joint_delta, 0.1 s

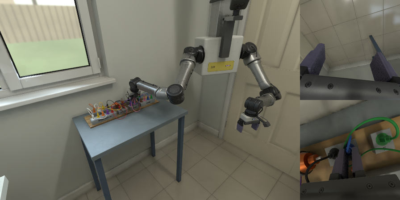R joints 58 26 109 110 -74 -66 23, -4 -686 867, -50 -18 -85, -33 94 0, 12. L joints 39 13 -62 94 41 -102 64, 448 9 765, 0 0 -100, 0 -100 0, 94. Torso joints 316. Base. Camera 1133 -692 1371, -90 12 -43, 15 99 -5

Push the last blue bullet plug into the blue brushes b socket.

R505504488505493494496488 L500499500499499501500500 B500500500
